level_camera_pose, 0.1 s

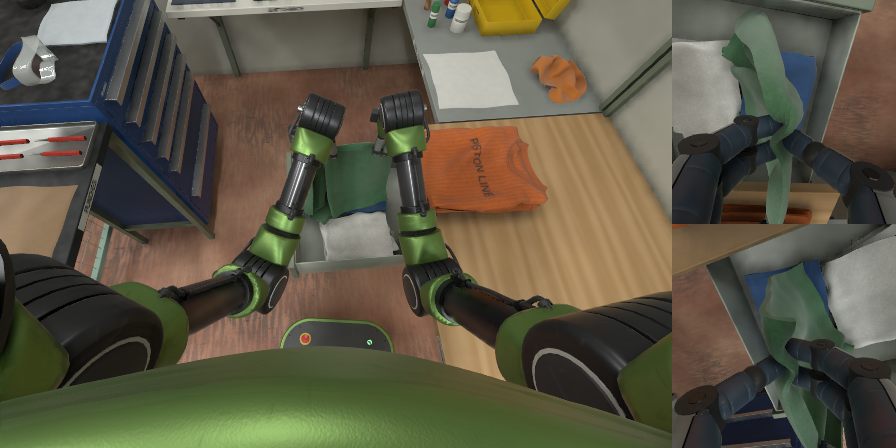R 118 656 522, -8 99 10, -13 9 -99, 0, tips 0 -7 142, 12 9 144, -12 8 144. L -20 657 511, 7 99 10, -13 -9 99, 0, tips 0 8 142, 12 -9 145, -12 -9 145. Base. Head 3 66. Camera 1591, 0 91 40, 100 0 0
R530664380492599510487509401000t500500500i500500500m500500500 L495664378507599510487491599000t500500500i500500500m500500500 B500500500 E500500

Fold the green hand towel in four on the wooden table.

R530657376492599510487508401000t500511495i500491496m500491496 L495657374507599510487491599000t500488494i500510496m500510496
